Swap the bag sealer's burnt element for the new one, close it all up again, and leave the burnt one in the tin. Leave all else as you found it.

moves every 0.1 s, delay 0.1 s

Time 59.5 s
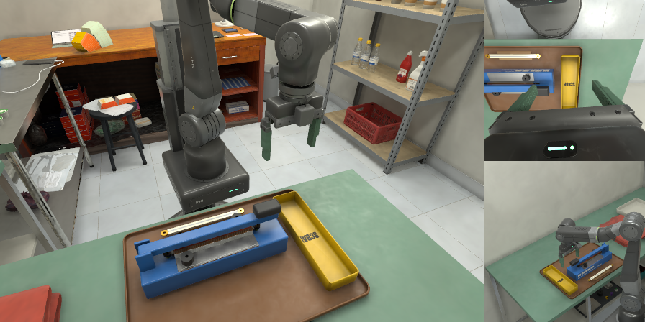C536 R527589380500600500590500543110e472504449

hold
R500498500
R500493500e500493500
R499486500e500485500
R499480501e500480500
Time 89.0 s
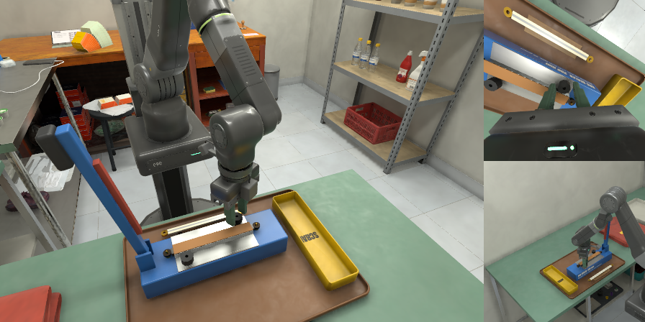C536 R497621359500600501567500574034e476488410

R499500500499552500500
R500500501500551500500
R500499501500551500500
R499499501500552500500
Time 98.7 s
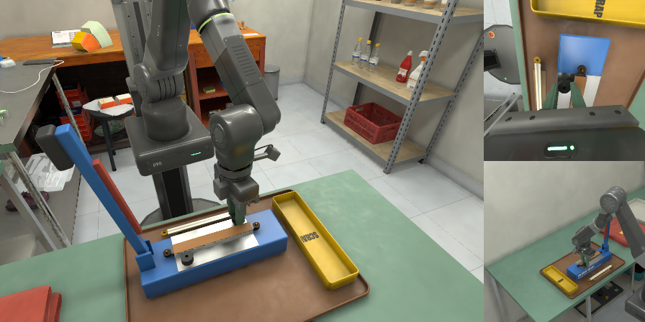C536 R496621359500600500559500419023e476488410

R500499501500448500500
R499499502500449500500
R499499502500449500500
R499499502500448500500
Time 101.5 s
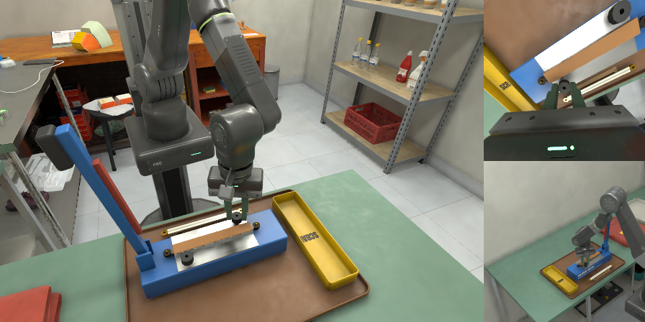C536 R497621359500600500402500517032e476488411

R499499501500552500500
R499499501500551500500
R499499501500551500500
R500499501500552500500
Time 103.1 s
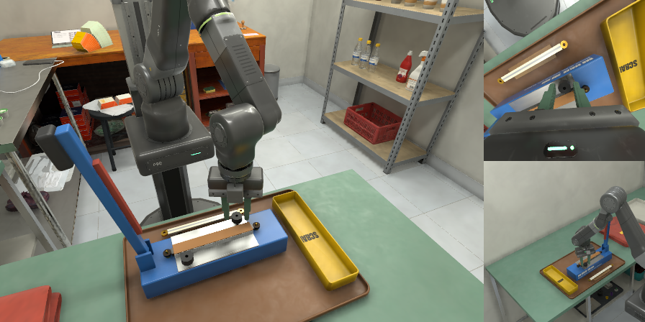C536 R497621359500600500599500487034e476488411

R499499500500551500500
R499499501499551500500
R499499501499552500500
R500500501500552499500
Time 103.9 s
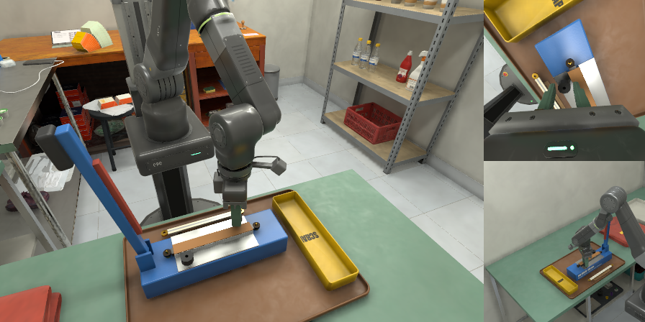C536 R497621359500600500488500401034e476488411

R499499501500548500500
R499499501500530500500
R500500501500511500500
hold
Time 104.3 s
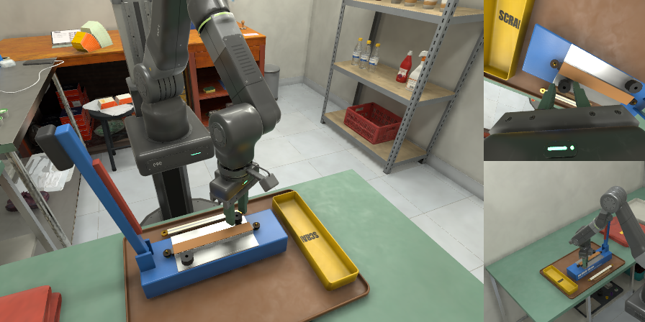C536 R496621359500600500438500422034e476488411

hold
R499499501500498500485
R499499501500493500500
R499499500500475500500
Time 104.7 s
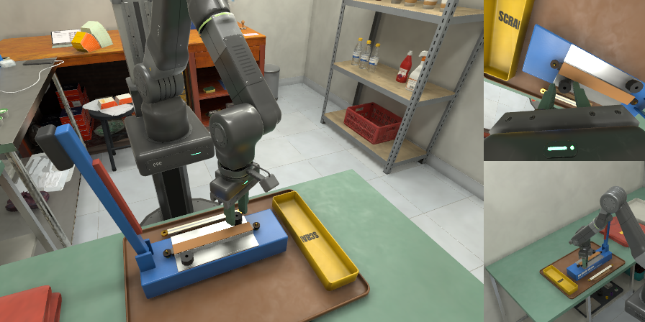C536 R497621359500600500439500421034e476488411

R499499500499456500500
R500499501499448500500
R500499501500446500500
R500499501500446500493
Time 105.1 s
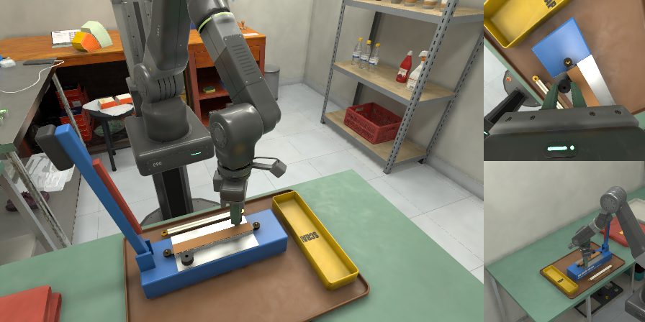C536 R496621359500600500498500400025e476488411

R500499501500446500504
R499498501500446500500
R499498501500446500500
R499498501500446500500
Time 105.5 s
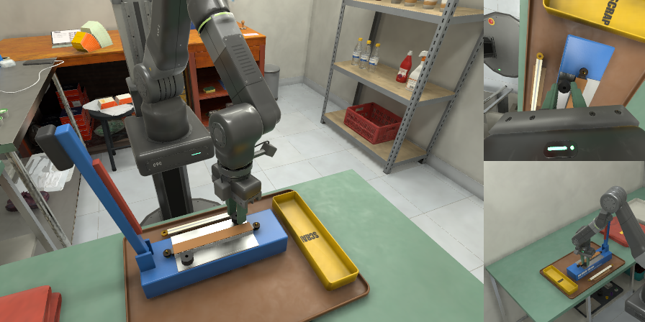C536 R496621359500600500571500430025e476488411

R499498501500446500500
R499498501500446500500
R499498501500446500500
R499498501500446500500
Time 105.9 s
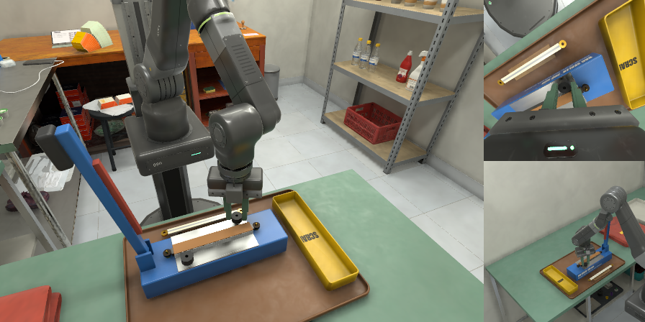C536 R497621359500600500600500503025e476488411

R499498501500446500500
R499498501500446500500
R499497501500446500500
R499497501500446500500
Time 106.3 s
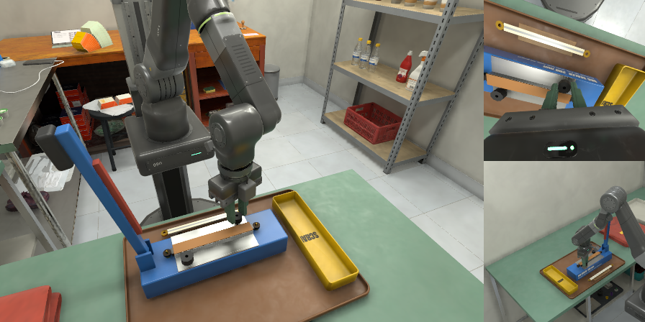C536 R497621359500600500566500575025e476488411

R499497501500446500500
R499497501500446500500
R499497501500446500500
R499497501500446500500
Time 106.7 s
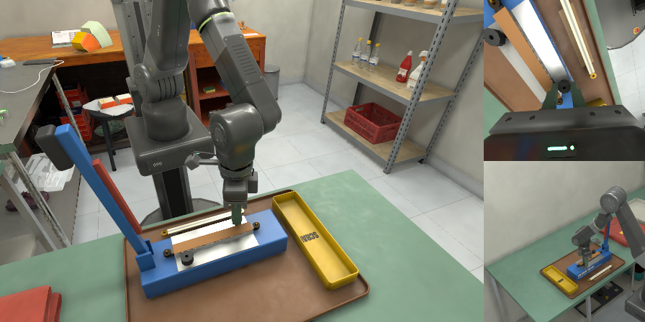C536 R497621359500600500492500600025e476488411

R499497501500446500500
R499497501499446500500
R499499500499446500500
R499499500500446500500
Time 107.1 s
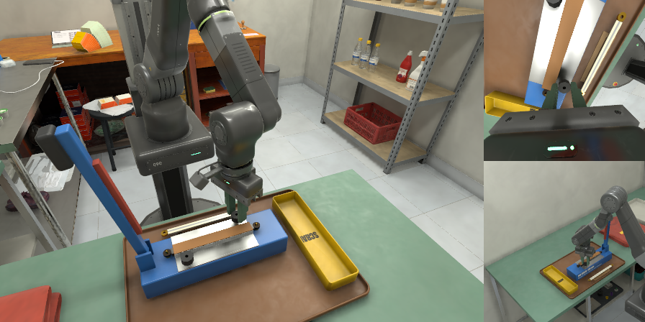C536 R496620359500600500422500563025e475487411

R499499500500449500500
R499499501500468500500
hold
hold
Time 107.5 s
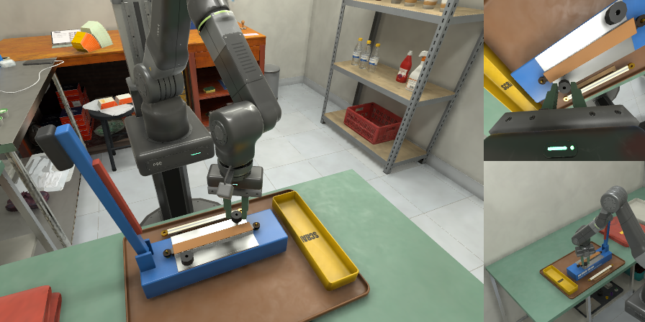C536 R496620359500600500400500509025e475487411

R500500500500500500500
hold
R499498501
R499492501500501500500
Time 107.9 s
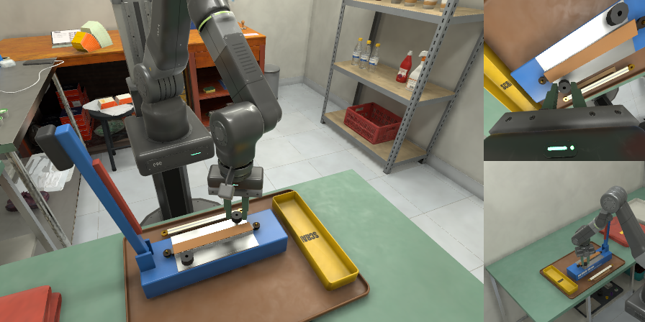C536 R497620359500600500400500509025e476488411

R501486500500504500500
R504486497500514500500
R508490494500525500500
R512495491500535500500
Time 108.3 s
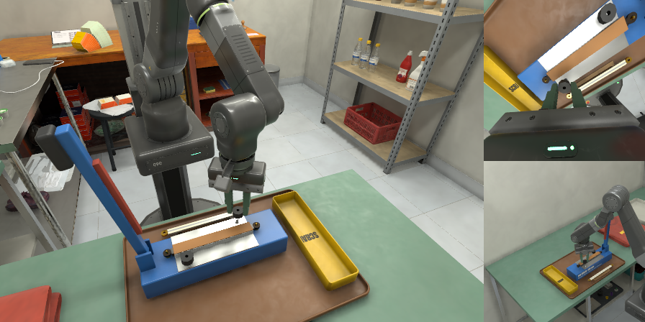C536 R498615358500600500403500523025e474486413

R514498490500541500500
R515499489500544500500
R515499489499545500500
R515499490499545500500
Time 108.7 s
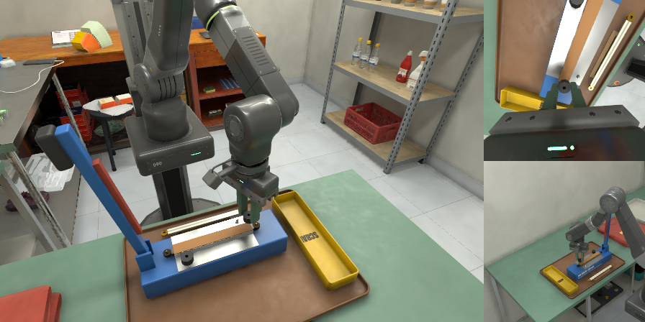C536 R504614353499600500434499575025e477488411

R515499489500545499500
R515499488500546499500
R514500488500546500500
R515499489500545500500
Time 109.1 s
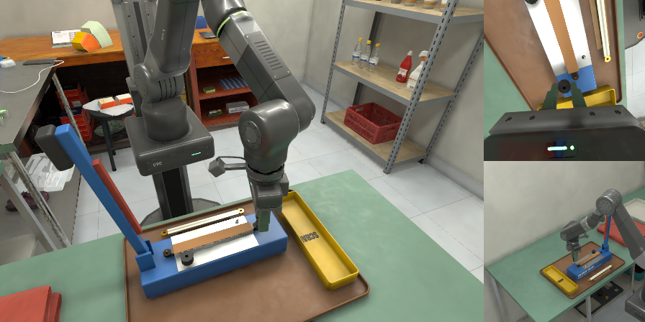C536 R511614348500600500497500600025e480491408

R515499489500545500500
R515499489500545500500
R515500489500545500500
R515500489500545499500
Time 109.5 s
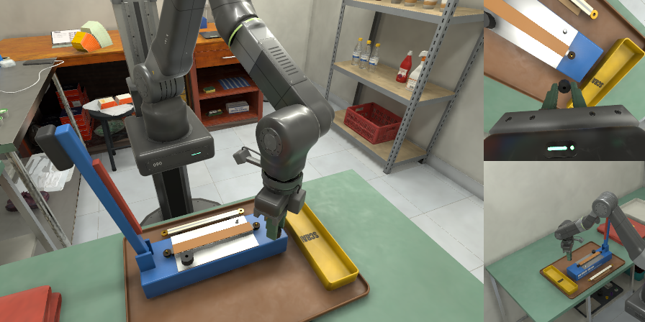C536 R518614343500600501560500580025e484495405

R514501489500545499500
R514506489500545500500
R514511490500542500500
R510520493499532500500
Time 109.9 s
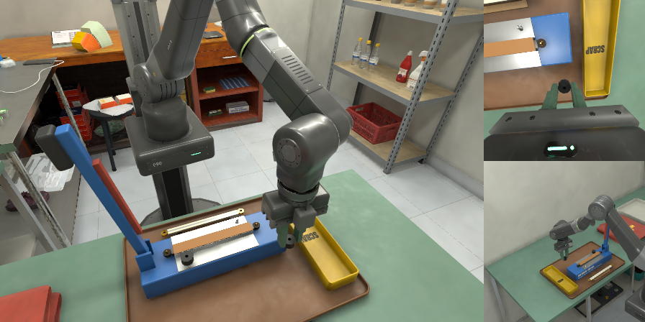C536 R524616338500600501597500525025e488500402

R506528495499521500500
R502534498500510500500
R500537500500503499500
R499531501
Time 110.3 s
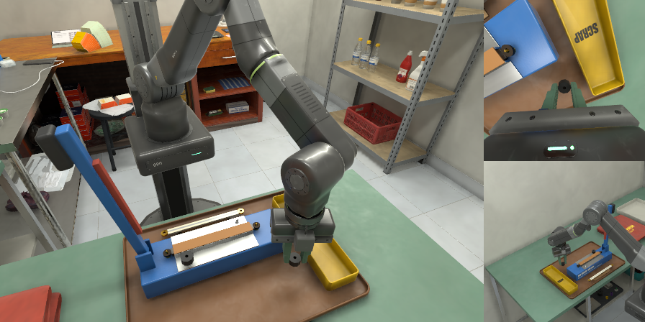C536 R527630336500600501600500498025e493508397

R499520500
R499509500
hold
R499499501
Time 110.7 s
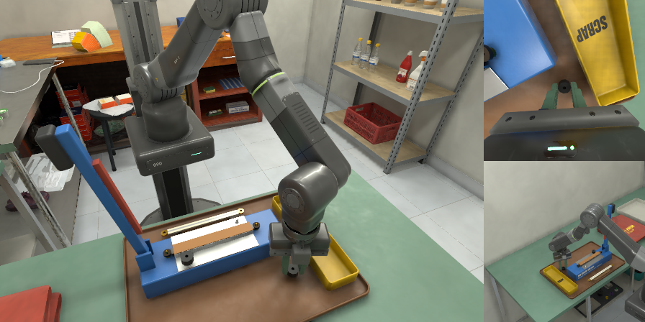C536 R527637336501600500600499498025e496513394

hold
R499499501500500500515
hold
hold
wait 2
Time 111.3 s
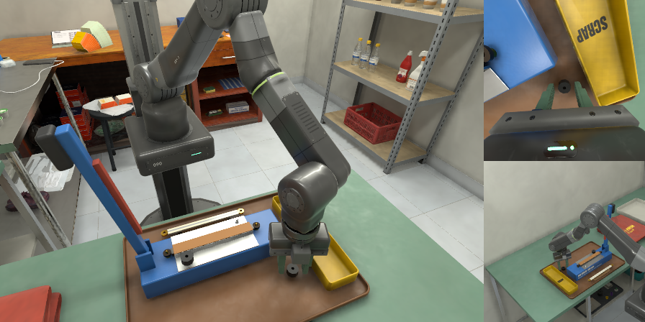C536 R527637336500600500600500498040e496513394

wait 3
R499487500
R499473500
R498461501500501500500
R496456501500505500500
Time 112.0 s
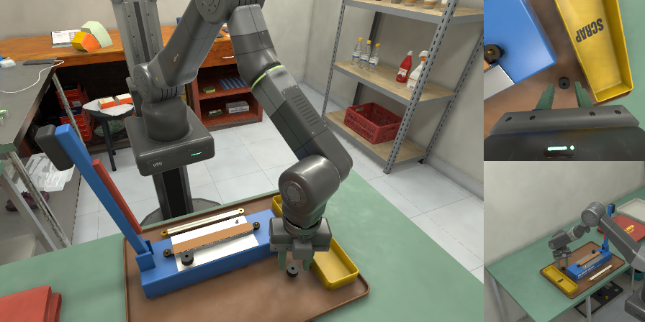C536 R527632336501600500600499498040e494510396

R487460500500516500500
R477469499500529500500
R469481499500539500500
R465490498500544500500
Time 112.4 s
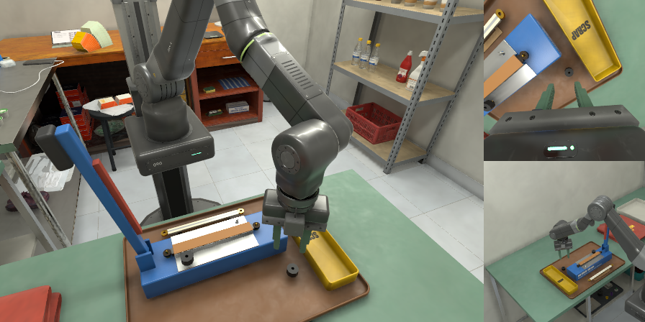C536 R522616335501600500597499475040e487500401

R464496498501546500500
R464497499501547500500
R464498499500547500500
R464497499500547501500
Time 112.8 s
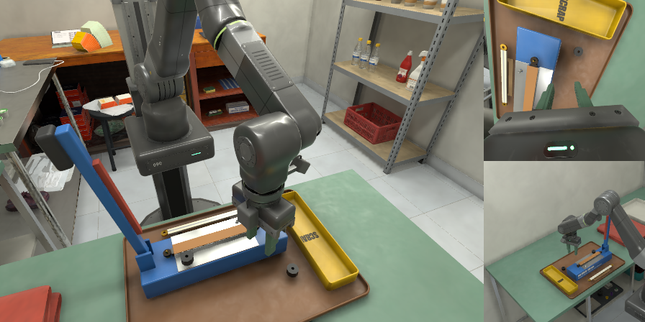C536 R507613335501600500559500419040e478495401

R463497499500547501500
R464497498500547500500
R464497498500547500500
R464498499500546500500
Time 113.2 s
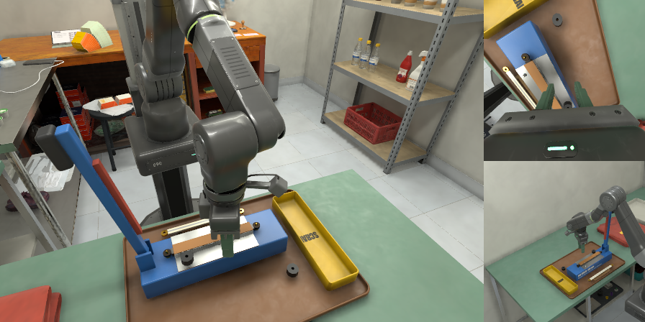C536 R491612334500600500492500400040e471492401

R465498499500545501500
R468499499500542501500
R475503500500533500500
R483506500499522500500
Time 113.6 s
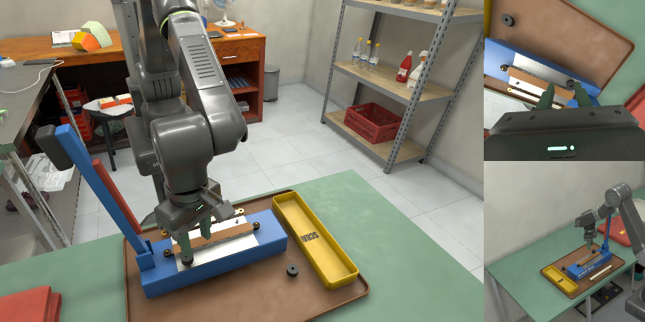C536 R476612333500600500432500427040e463490400

R492505500500511501500
R498502501
R500499501500500500500
hold
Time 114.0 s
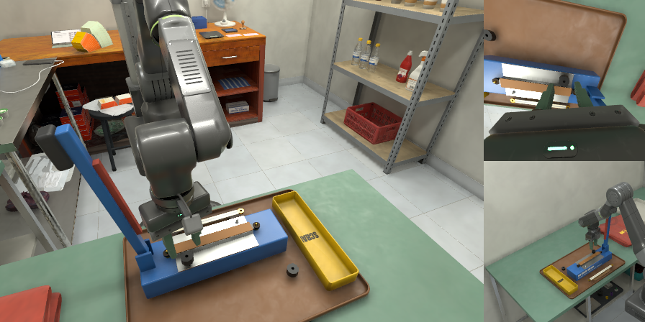C536 R472614333500600500418500443040e462490399

hold
hold
R500509501500500500496
R499518501
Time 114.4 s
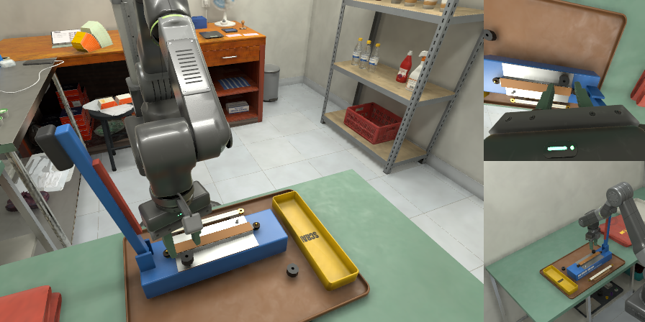C536 R472614333500600500418500443040e462490399

R499520501
R500514501
R500508502
R500502501
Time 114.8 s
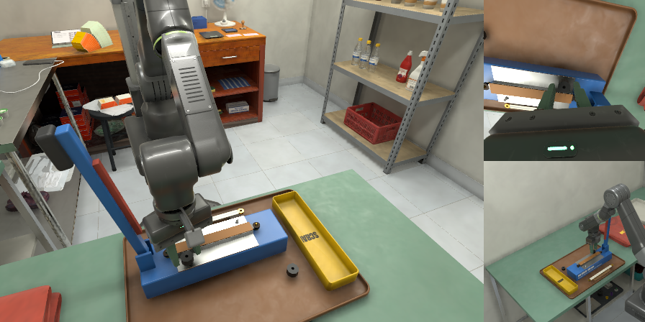C536 R472621333500600500418500443036e463493395

hold
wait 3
R500499501499500500480
hold
R500499501500500500500
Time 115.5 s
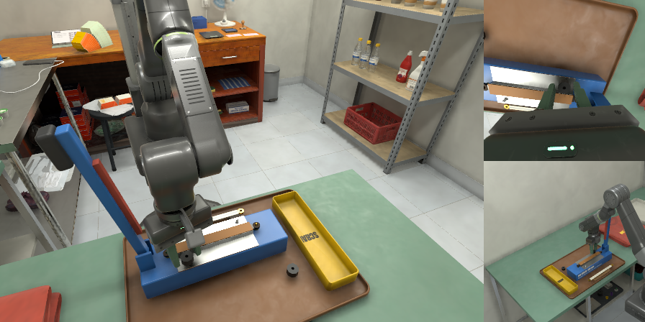C536 R472622333500600500418500443036e463494395

hold
hold
hold
R500499501500496500500
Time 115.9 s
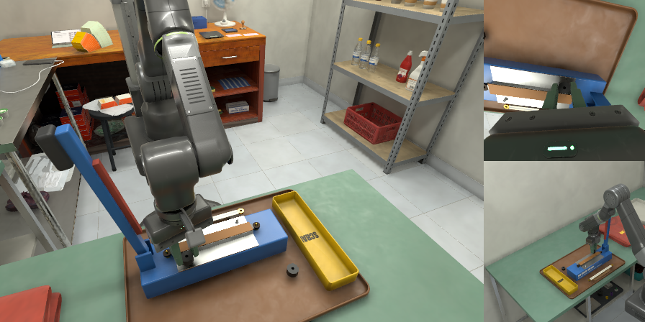C536 R472622333500600500418500443024e464494395

R500499501500488500500
R500499501500475500500
R500499501500462500490
R500499501500453500500
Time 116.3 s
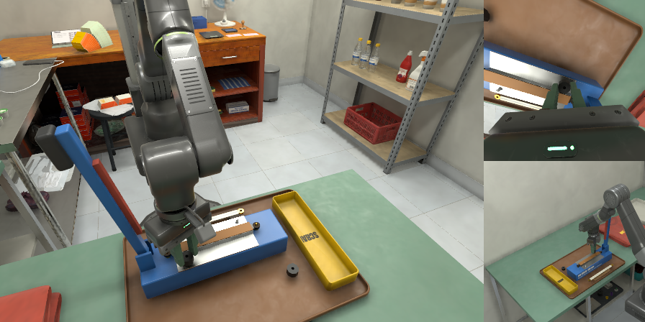C536 R472622333500600500436500423023e464494395

R500499501500451500500
R500499501500451500500
R500499501500450500500
R500499501500450500500
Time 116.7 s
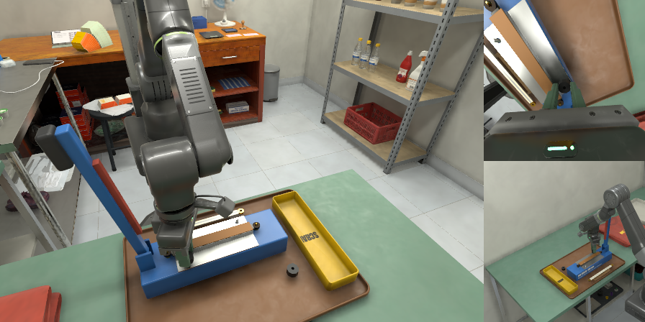C536 R472622333500600500504500400023e463494395

R500499501500450500500
R500499501500451500500
R500499501500451500500
R500499501500450500500
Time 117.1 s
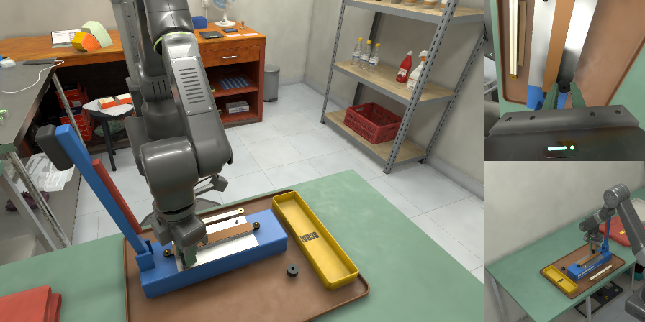C536 R472622333500600500571500429023e463494395

R500499501500450500500
R500499501500451500500
R499499502500451500500
R499499502500450500500
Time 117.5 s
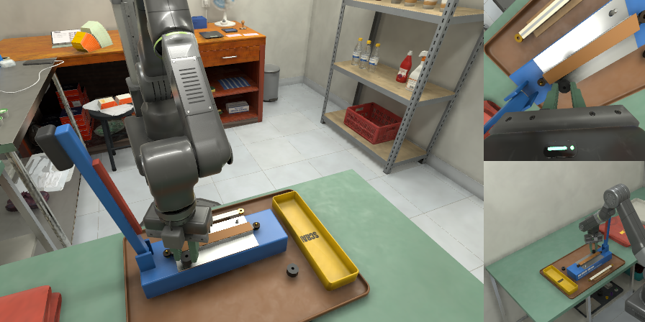C536 R472621333500600500600500496023e463494395

R499499502500450500500
R499499502500450500500
R499499502500450500500
R499499501500462500500
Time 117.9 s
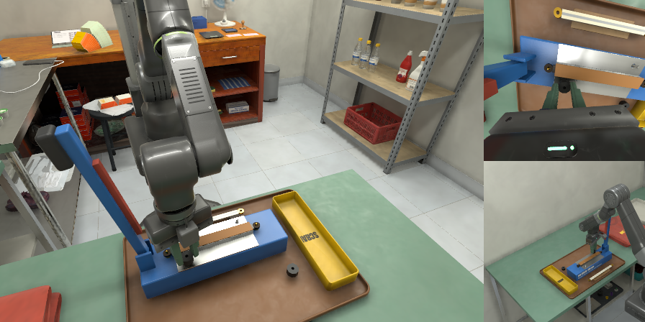C536 R472621333500600500576500565023e463494395

R499499501500482500500
hold
hold
R499499501500502500511
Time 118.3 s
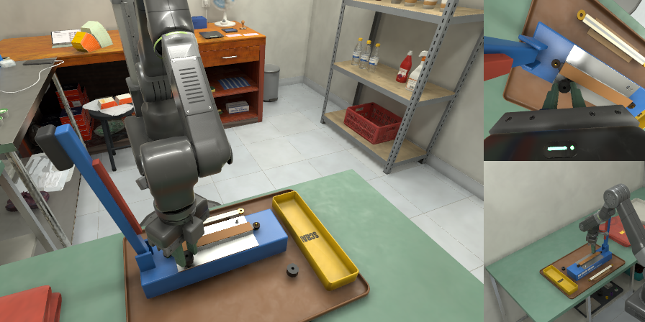C536 R472621333500600500557500582023e463494395

R499499501500507500500
R499499501501524500500
R499499501501541500500
R499499501500550500500
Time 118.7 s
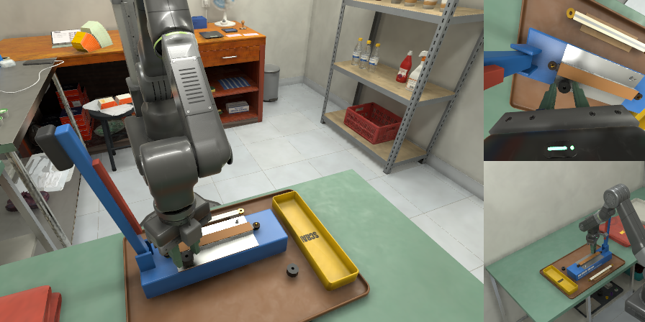C536 R471621333500600501575500566034e463494395

R500499501500552500500
R500499501500551500500
R500500501500551500500
R500500501500551500500
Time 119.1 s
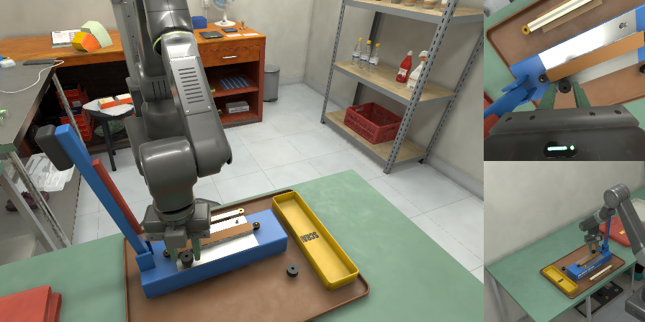C536 R471621333500600500600500495034e463494395

R500499501500551500500
R500499501500552500500
R500499501500552500500
R500499501500551500500
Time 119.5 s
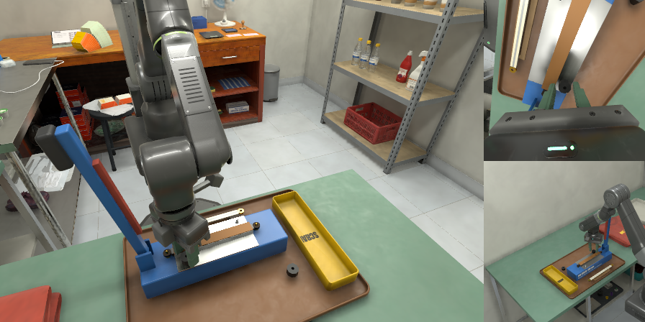C536 R472621333500600500568500427034e463494395

R500499500500551500500
R500499500500551500500
R499500501500551500500
R499500501499551500500
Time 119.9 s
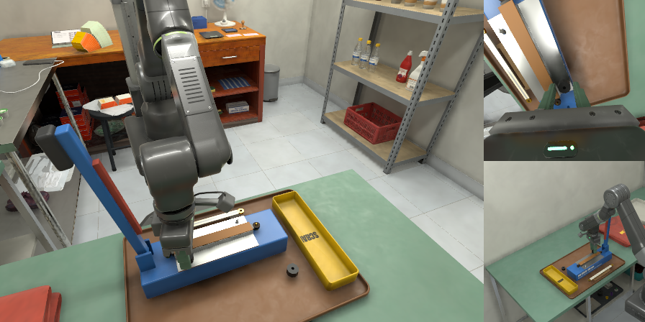C536 R472621333500600500498500400034e463494395

R500499501499552500500
R500499501500552500500
R500499501500548500500
R500499501500530500500
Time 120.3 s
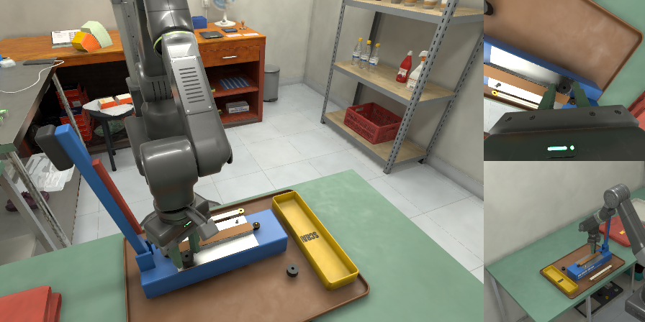C536 R472621333500600500429500429034e463493395

hold
hold
hold
R499500501500498500485
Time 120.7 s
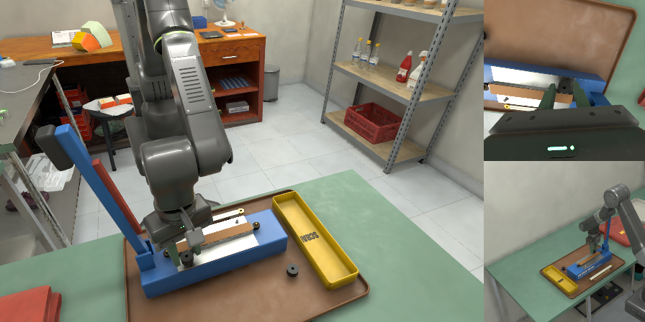C536 R472621333500600500418500443034e463493395

R499500501500493500500
R500499501500476500500
R500499501500459500500
R500499501500451500500
